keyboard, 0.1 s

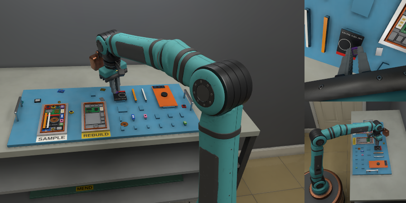R -107 649 1048, 10 99 9, -72 14 -68, 12. Camera 710, 4 55 83, 100 -8 0

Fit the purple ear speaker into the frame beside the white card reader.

> a13 f3 s14 e7 l1 x2
